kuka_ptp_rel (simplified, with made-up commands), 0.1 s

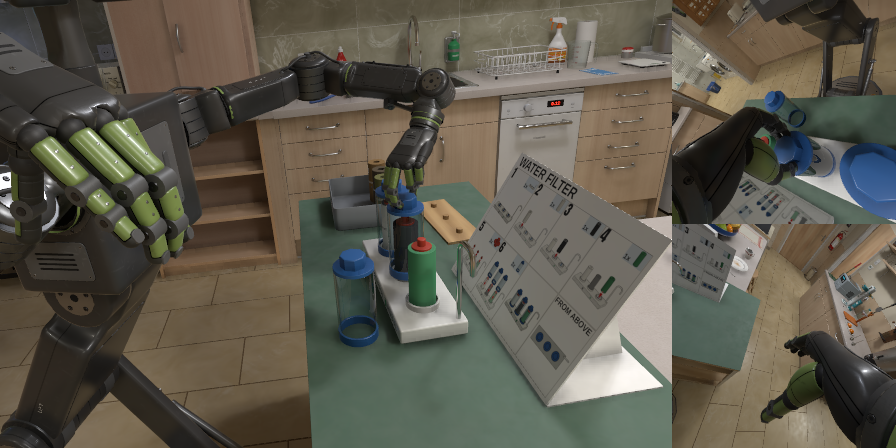R joints 38 111 8 116 112 -88 27, 310 -383 462, 0 0 -100, 100 0 0, 96, tips 15 -12 123, 21 106 124, 4 106 125, -13 107 122, -28 104 102. L joints 102 50 -106 74 136 -90 -100, 473 272 216, 2 -1 -100, 51 86 0, 39, tips 14 -20 124, 24 -74 126, 7 -75 125, -10 -43 56, -22 -42 51. Torso joints 438. Base. Camera 543 -652 595, -21 88 -42, 98 19 -9

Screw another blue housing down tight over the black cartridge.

R: PTP_REL {A1 -0.04, A2 0.05, A3 0.07, A4 -0.04, A5 0.05, A6 -0.01, A7 -0.01}
L: PTP_REL {A1 -0.52, A2 -3.26, A3 0.28, A4 -2.57, A5 -2.29, A6 -5.55, A7 -8.87}
L: GRIP(23.8)
L: SET_thumb({thumb_x 1.8, thumb_y 0.8, thumb_z -0.1})
